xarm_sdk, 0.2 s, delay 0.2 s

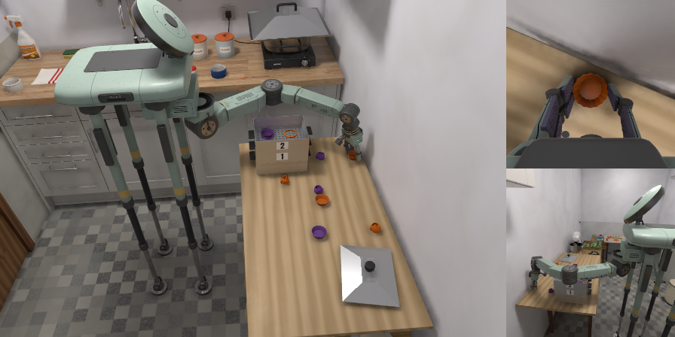R 907 24 146, 22 9 -97, 39 -92 1, 56. Base. Camera 422 -1357 1311, 1 75 -66, 100 -5 -4
arm.set_servo_cartesian([906.9, 24.4, 146.0, 179.6, -14.0, 23.3])
arm.set_gripper_position(395)
base.move(0.0, 0.0, 0.0)

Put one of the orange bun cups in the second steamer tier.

arm.set_servo_cartesian([887.8, 23.4, 192.1, 179.4, -14.3, 24.9])
arm.set_gripper_position(380)
base.move(0.0, -0.2, 0.0)
